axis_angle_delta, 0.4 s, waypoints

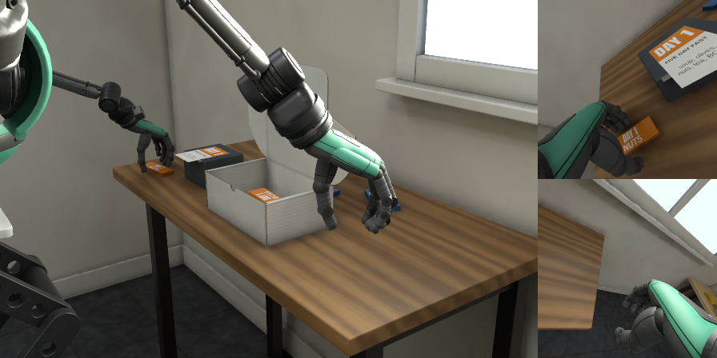R 440 -450 973, 0 1 -100, 90 -43 0, 34, tips 15 22 124, 21 72 125, 4 72 125, -13 73 122, -28 75 109. L 528 441 802, 0 1 -100, -99 -16 0, 57, tips 16 -9 125, 21 -81 125, 4 -81 125, -12 -82 122, -28 -82 109. Base. Camera -55 -1026 1298, 51 79 -33, 84 -55 -2

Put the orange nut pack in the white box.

right position: 0.0 0.0 0.0; gripper: 3.4; index: 0.0 0.1 0.0; middle: 0.0 0.0 0.0; ring: 0.0 0.1 0.0; little: 0.0 0.0 0.0
left position: -0.1 0.0 -0.5; rotation: 0.08 -0.96 0.25 0.1; gripper: 4.5; thumb: -0.1 -0.5 0.0; index: 0.0 0.8 0.0; middle: 0.0 0.8 0.0; ring: 0.0 0.8 0.0; little: 0.0 1.0 0.0
